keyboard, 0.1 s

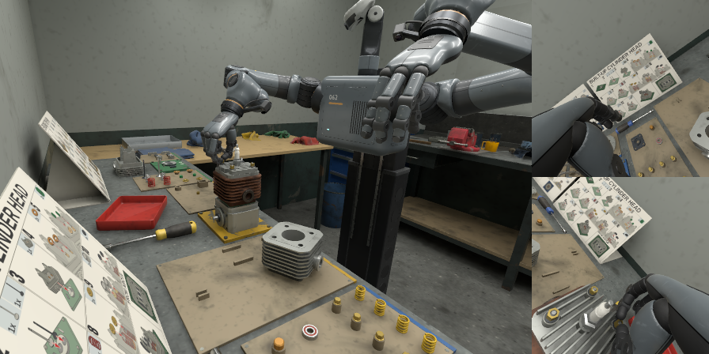R -116 201 772, 0 100 1, -62 1 -79, 0, tips 16 36 107, 25 57 109, 6 44 67, -13 40 59. L 199 52 444, 0 100 0, 77 0 64, 96, tips 17 13 122, 29 -106 123, 6 -107 125, -18 -107 121. Base. Camera 379, 1 29 96, 100 -4 0

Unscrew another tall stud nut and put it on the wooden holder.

R> s1 q10
